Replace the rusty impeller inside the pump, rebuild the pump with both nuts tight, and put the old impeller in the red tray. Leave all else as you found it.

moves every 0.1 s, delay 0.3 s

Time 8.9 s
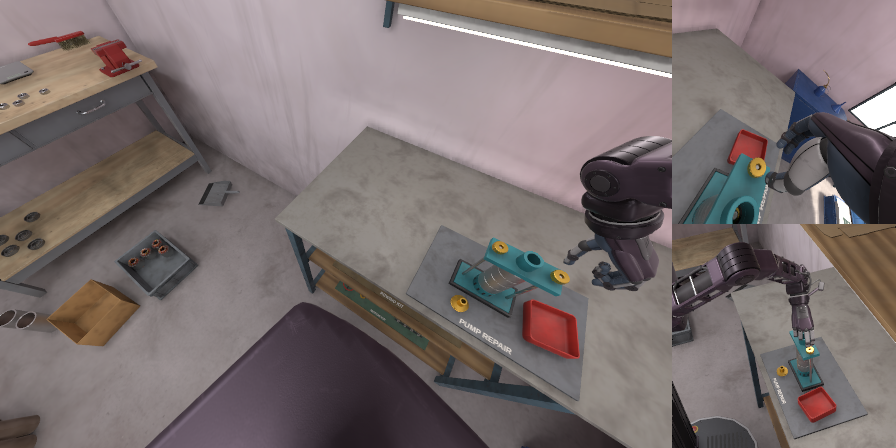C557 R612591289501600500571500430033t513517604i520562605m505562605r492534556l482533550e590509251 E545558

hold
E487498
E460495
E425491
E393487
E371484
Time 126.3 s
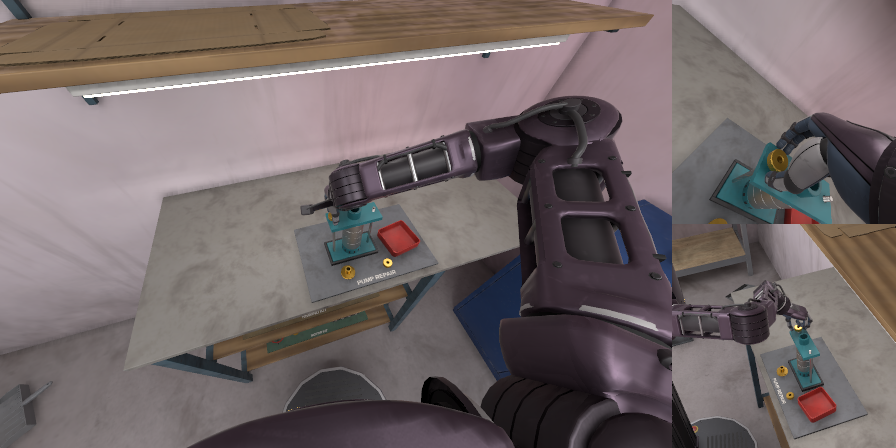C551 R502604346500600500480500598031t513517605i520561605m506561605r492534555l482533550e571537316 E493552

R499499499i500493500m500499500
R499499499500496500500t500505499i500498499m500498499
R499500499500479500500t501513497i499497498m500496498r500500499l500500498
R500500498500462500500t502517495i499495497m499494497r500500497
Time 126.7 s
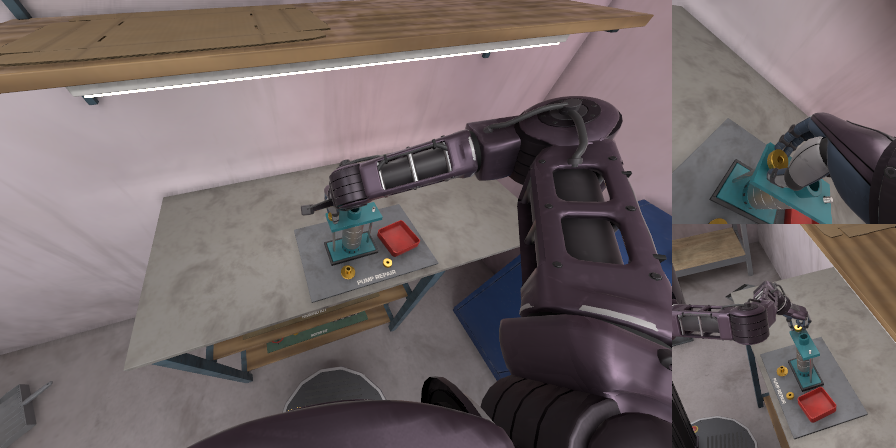C551 R502604346500600500479500598022t512521605i520555606m506555606r492534555l482533550e571537316 E493552

R500499498500454500500t501516496l501500498e520491489
R499500499499454500500t499515495i499492498m500493497r500500498l501501498
R498499499499458500500t495514496i499490498r500500498
R499499500500463500500t493513496r500500498l500500498e503498498
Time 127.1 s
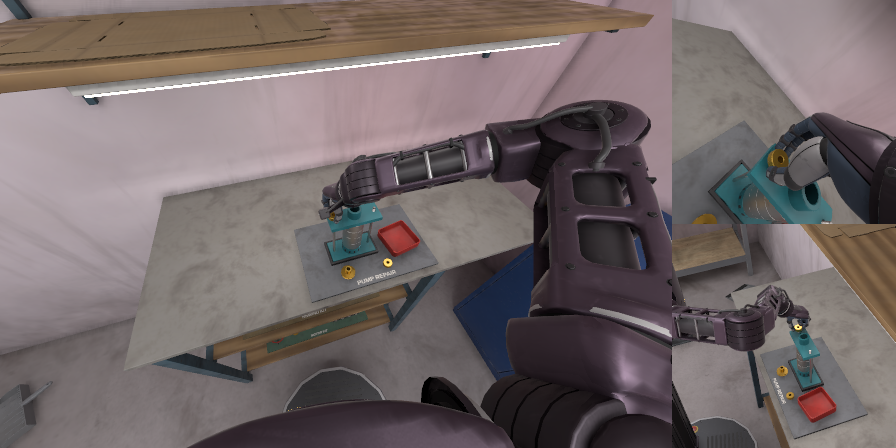C551 R502605346501600500445500584020t516523604i520556605m505555605r492534553l482533548e576537314 E493552

R498499500501466500500t492513496r500500498l500500498e508520500
R498499499501463501500e509542502
R499499499500457500500t490515495m500495498r500500498l500500498e501549505
R500498500500464501500i499494498r500500498
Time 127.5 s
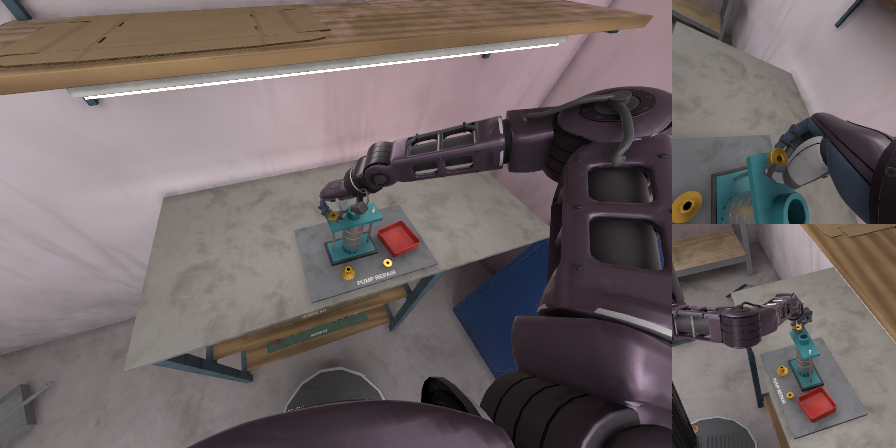C551 R502605346501600500409501541019t519524604i520556606m505554605r492534551l483533546e578533312 E493552

R500497501500480501500
R500497501t489512496i500496499m500492498r500501499l500501499
R499496501
hold
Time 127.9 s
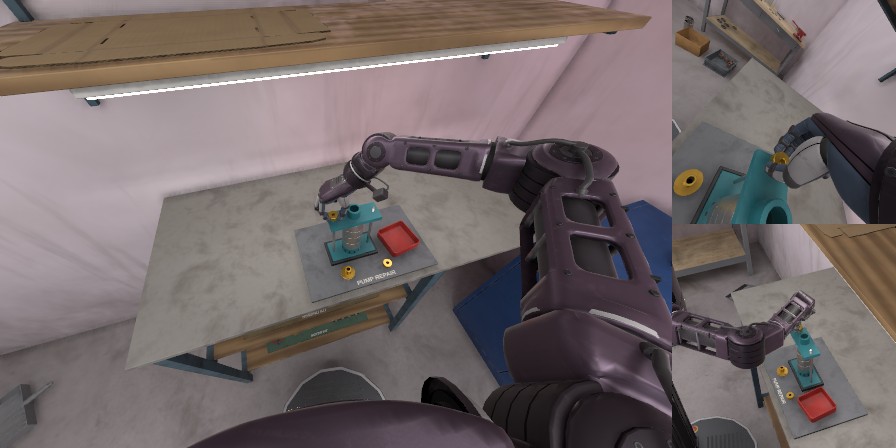C551 R502605345499600500400499493015t519526604i520552605m505556605r492534549l482533544e579549314 E493552

R499497501i499497499m501491496r499501499l500501499
hold
Rt494511496i500500499m500489495
hold
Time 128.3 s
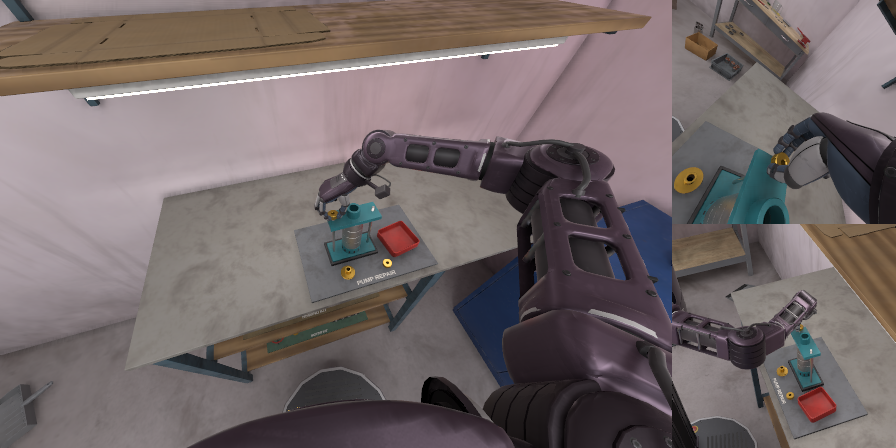C551 R502604346499600500400499490016t514526604i520550605m505557606r492535548l482534543e578550314 E493552

hold
Rt498512496i500501501r500501500
R499500500
R499502500
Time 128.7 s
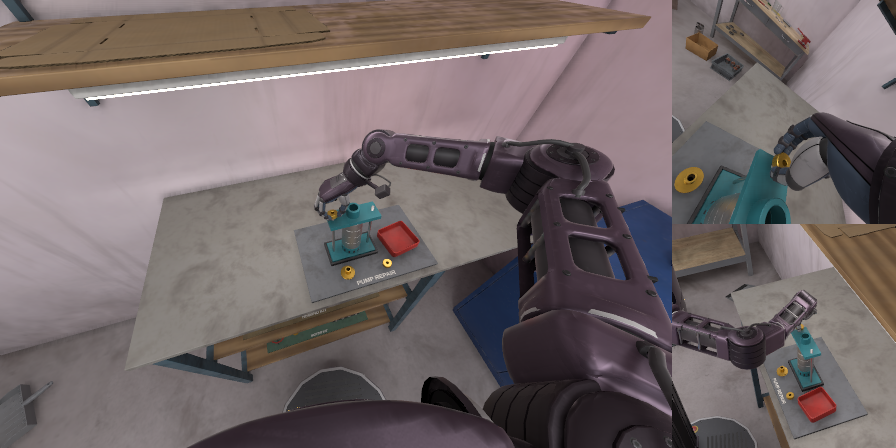C551 R502604345499600500400499490017t510525604i520550604m506557606r491535547l482535543e578550314 E493552

R499502500
hold
Rt499513496
hold
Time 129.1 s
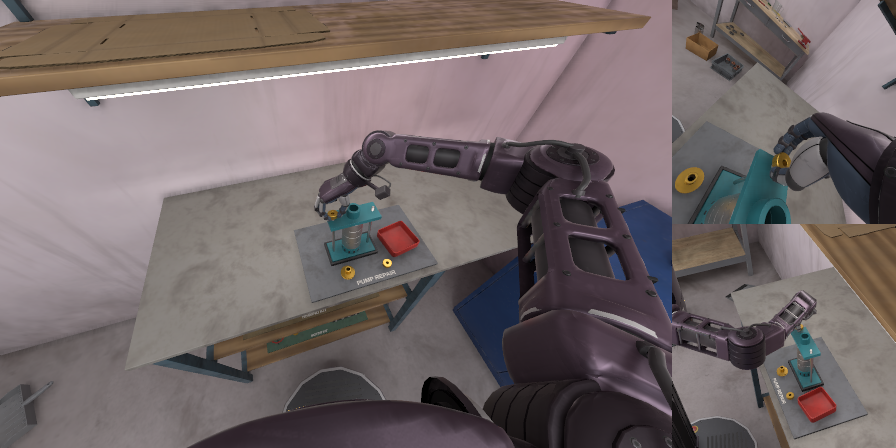C551 R502605345499600500400499490017t510524604i520551605m506557605r491536547l482535543e579550314 E493552

hold
Rt499507498m499495498
Rt499500500m500500501
Rt499498500i500502500m500502500
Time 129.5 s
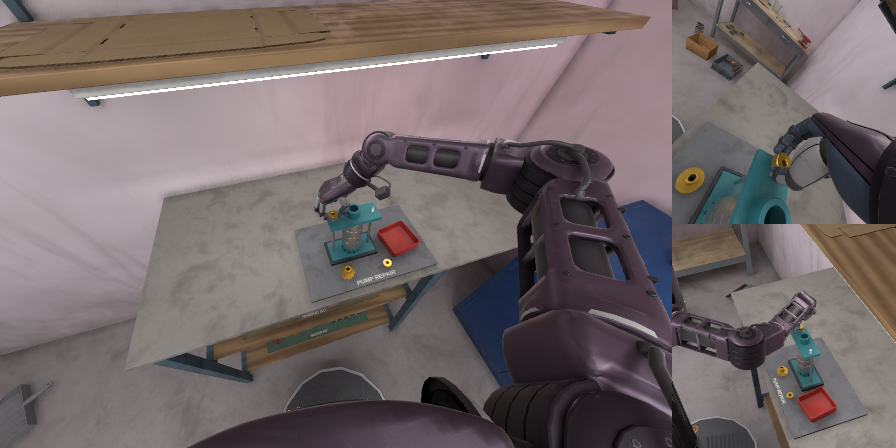C551 R502605345499600500400499490017t512524604i520551605m506557605r491536547l482535543e579550314 E493552

Rt498496500i500504500m500504500
Rt498495500i500508500m500506499r500500501l500500501
Rt499495500i500509500m499503500r500500503l500498504
Rt501497500i500506500r500499504l500499503
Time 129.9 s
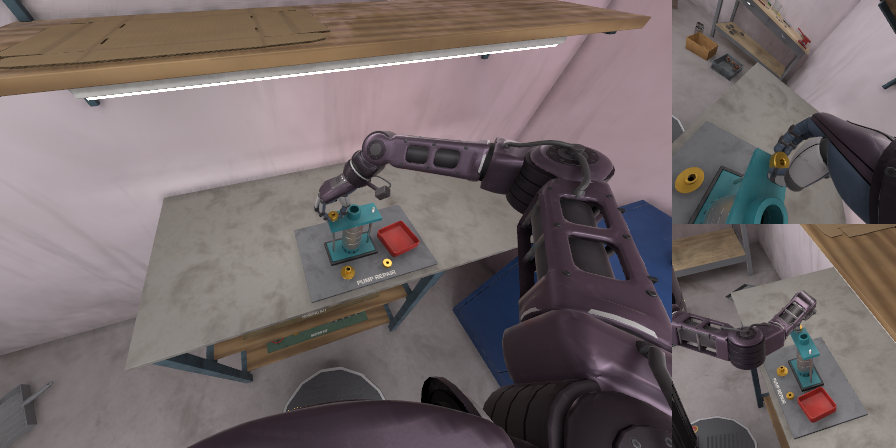C551 R502605345499600500400499490022t513521605i520553605m506559606r491536547l482535543e579550314 E493552

R499500498500500499500t501499500i500502500m499499500r500498506l501499505
R499500499t501500500
R499500500r500499503l501499503
hold
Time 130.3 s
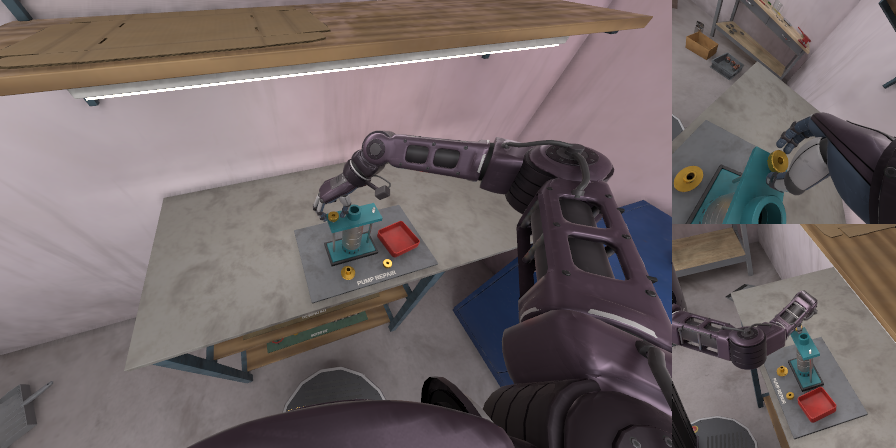C551 R502605345500600500400500490033t512517604i520562605m505562606r492535551l482534546e579550313 E493552

Rr500500501l500500501
hold
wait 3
R500499499
hold
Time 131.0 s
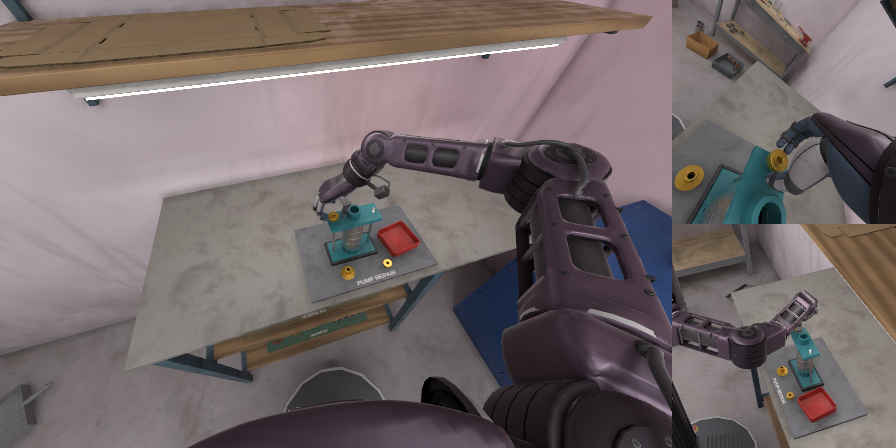C551 R502605346500600500400500490033t512517604i520562605m505562605r492534555l482533550e578550314 E493552

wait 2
Rt500505500i500496500m500495500
R499500498
R499500498500499500500t500505500i500496500m500495500
Rt500504500i500496500m500495500
Rt500499500m500499500
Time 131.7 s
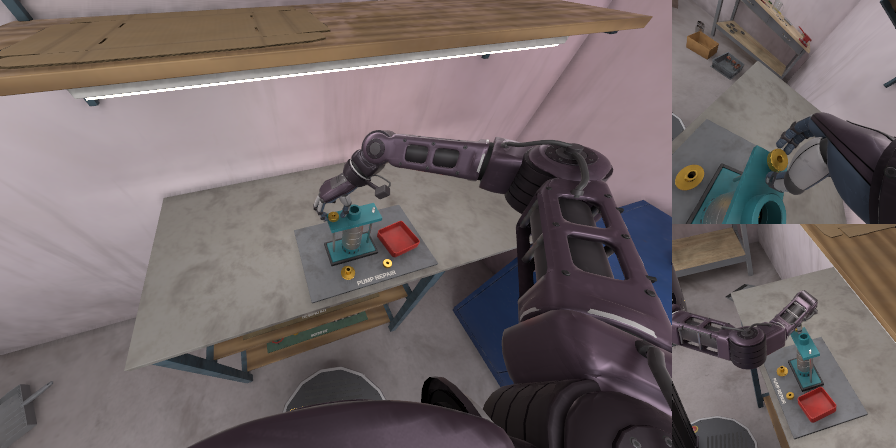C551 R502605346500600500400500490030t512518604i520561605m505561605r492534555l482533550e578550314 E493552

Rt500501499i500501500m500499499
R499500498500499500500t501507498i499499499m500496498
R499500498500496500500t502513497i499496499m500494498r500500497l500500498
R499500498500481500500t502516496i499493498m500492497l501500498
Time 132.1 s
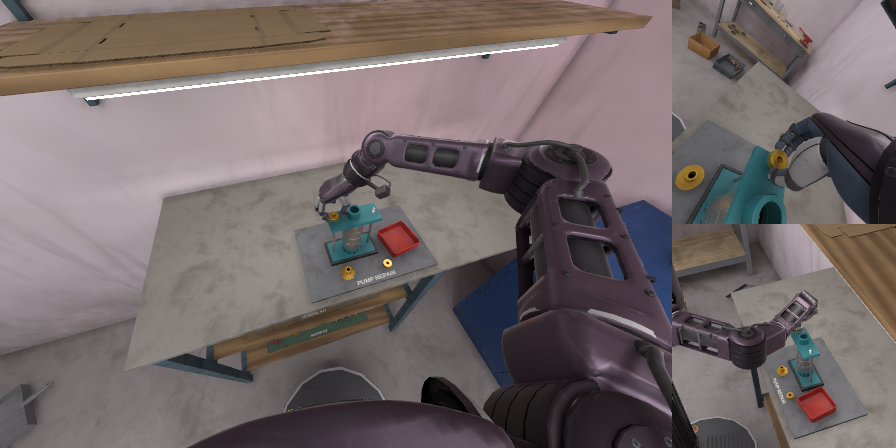C551 R502605346500600500401500489023t512521605i520557605m505556606r492534555l482533550e578550314 E493552

R499499498500468500500i499494499l501500498e480506509
R498497498500474500500t501513496r500500498l501500498
R498496498r500500498
R499496498t501514496r500500498l500500498
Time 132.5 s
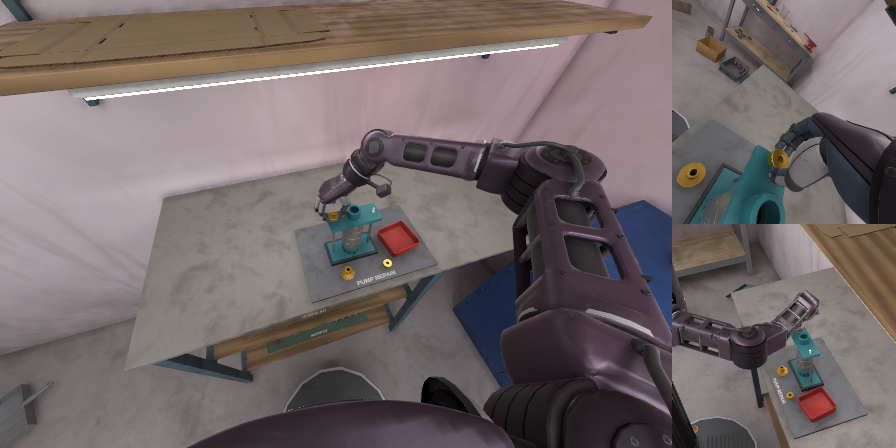C551 R502605345500600500402500479021t513523604i520557605m505556605r492534553l482533548e576552314 E493552

hold
Rr500500498l500500498
R499499499
hold
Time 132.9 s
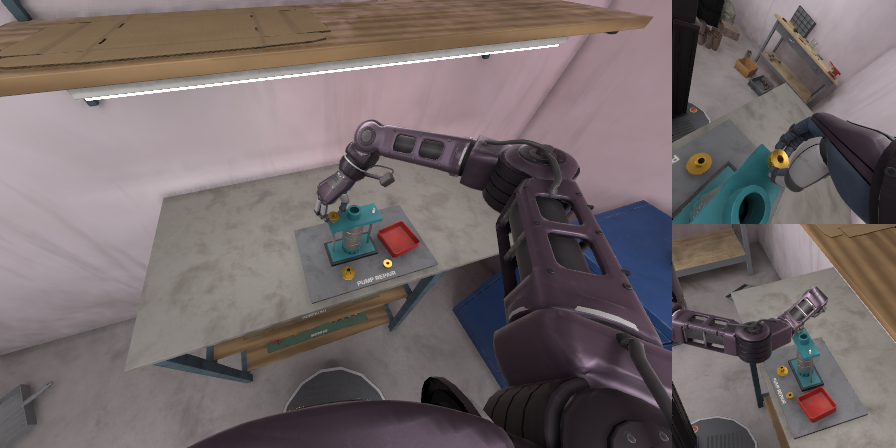C551 R502604345500600500410500457021t513523604i520556605m505555605r492534551l483533546e572552316 E493552

Rm500493498r500501498l500501499
hold
hold
R499495499
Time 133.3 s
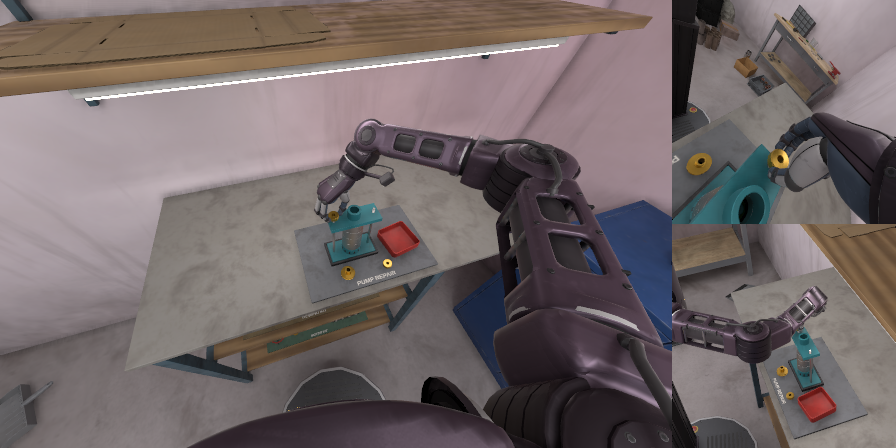C551 R502604345500600500410500457021t513523604i520556605m505556605r492534549l482533544e572552316 E493552

R498491499
R496488499500501500500
R490489499500503500500
R478501501500509500500
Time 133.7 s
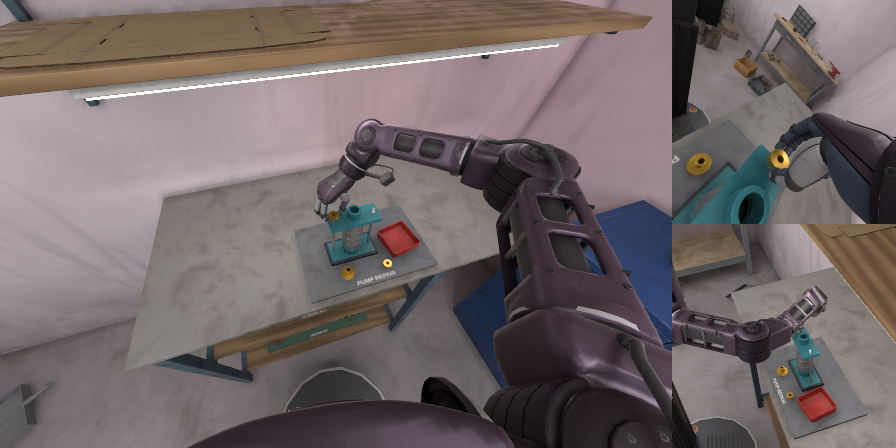C551 R502604345500600500410500457021t513523604i520556605m505556605r492535548l482534544e572552316 E493552

R466516503501514500500
R460525504501517500500e478506507
R458526504500518500500
R458526503500519500500
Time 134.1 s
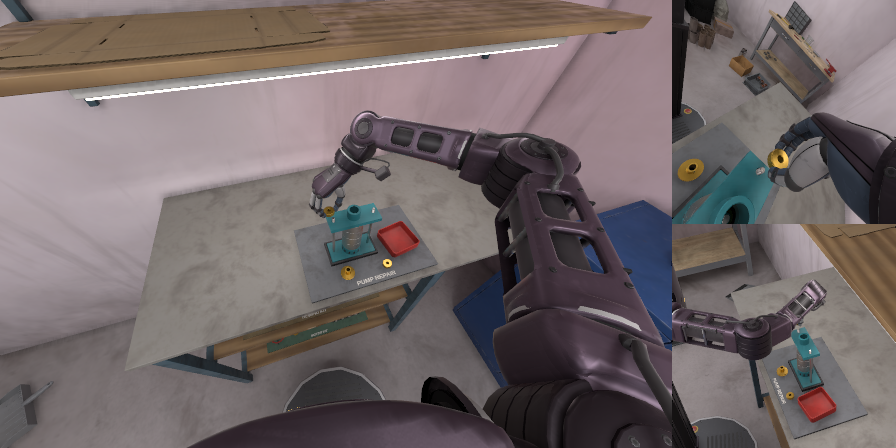C551 R498601346500600500407500462021t513523604i520556605m505556605r492535548l482534544e570551317 E493552

R458526503501519500500
R458526504501519500500e465503505
R457527504501518500500
R460530504501517500500
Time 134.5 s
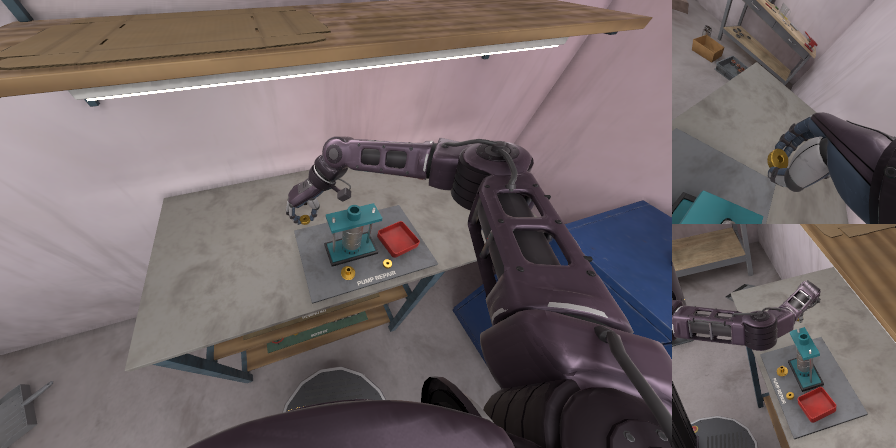C551 R481612348501600499401501487021t513523604i520556605m505556605r492535548l482534544e559554320 E493552

R465534503501515501500t500513496i500494498r500501499l500501499
R477542501501510501500
R490547500
R498546499e486532493
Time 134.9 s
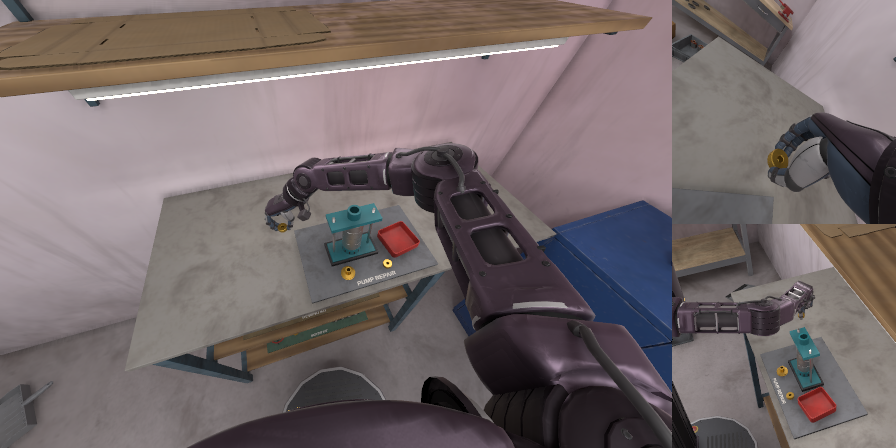C551 R465623350501600500401501512021t513523604i520556605m505556605r492535548l482534544e543557322 E493552

R500539499501501500500
R500528499
R500516499
R500507499500500500500
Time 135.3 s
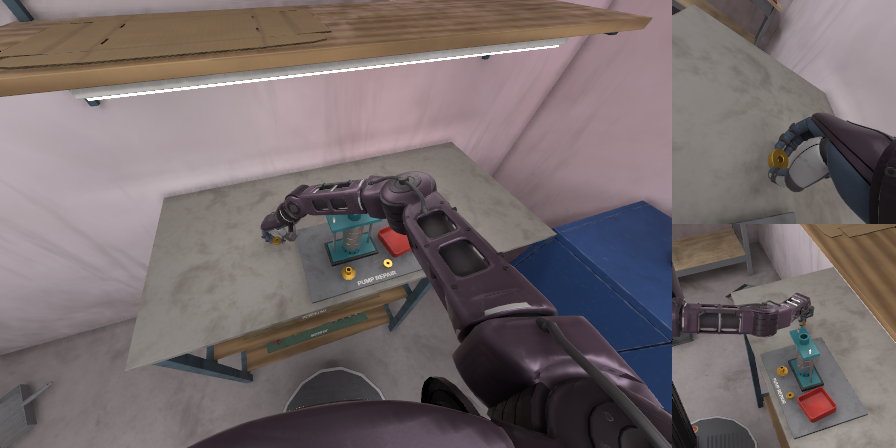C551 R459641350500600500402500521020t512523604i521556605m506556605r492536547l482535543e534568319 E493552

hold
hold
hold
Rt500507499i499497500m500496499
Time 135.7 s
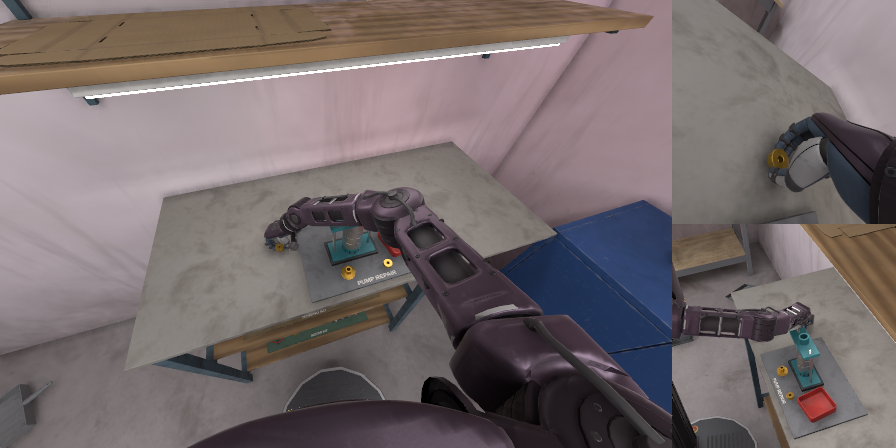C551 R459649350500600500402500522020t512523604i521556605m506556605r492536547l482535543e532574317 E493552

Rt500500501i500500501m500499500
Rt500498500i500502500m500502500
R499501499t500497500i500504500m500505500
Rt500490499i500511499m500512499r500500501l500500501
R499498499t501489500i500511500m500512500r500499505l501498502
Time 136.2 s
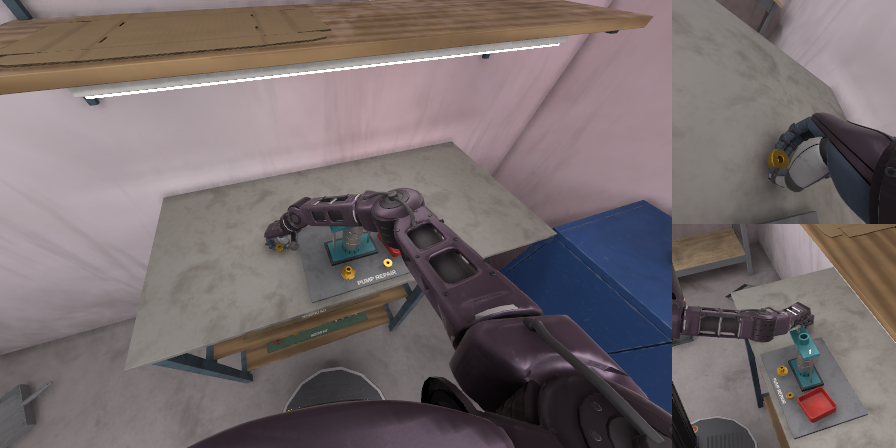C551 R459649350500600500402500522022t512522604i520556605m506556606r492536547l482535543e532574317 E493552

R499493499i500507500m500508500r500499504l500498504
R500486499l500499503
R500474499r500498503
R500463499i499501500l500501503
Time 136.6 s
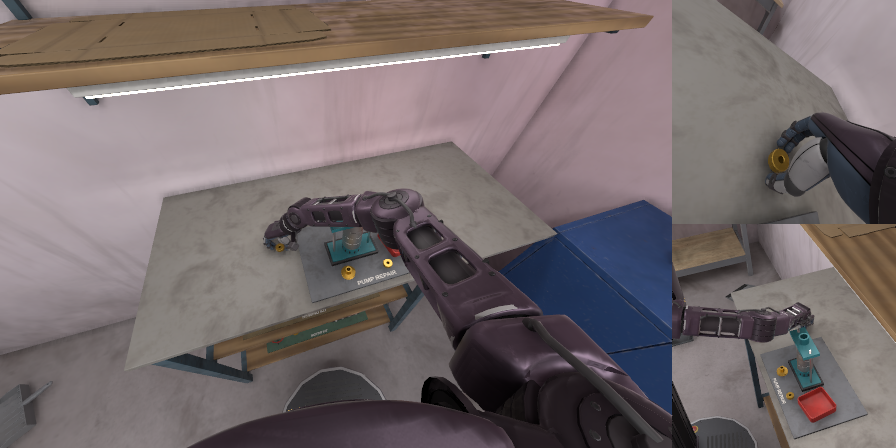C551 R459649350500600500402500522040t512513604i521566605m506567605r492535548l482534544e532574317 E493552

R499453499e508461509
R501449498500501500500r500501503l501499503e509459508
R511453499500506500500e516457506
R523460498500512500500e527460503
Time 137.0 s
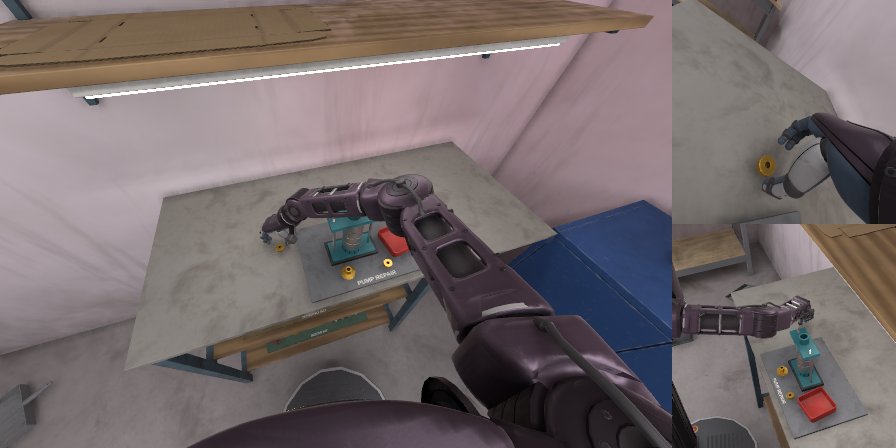C551 R459640350500600500402500522047t513509604i520568605m506570605r492533553l482533547e535567320 E493552

R531470498499516500500e531466500
R534477498499518500500e532471497
R534480499500519500500
R534480499500519500500
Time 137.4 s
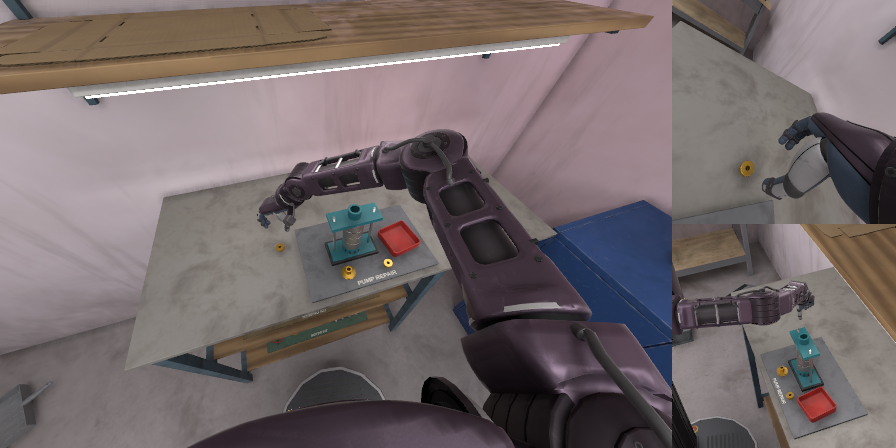C551 R464621350500600501405500530047t513509604i520569605m506570605r492534556l482533550e542549322 E493552

R534481498499519500500
R534482498499519500500
R534481498500519499500
R534481498500519499500
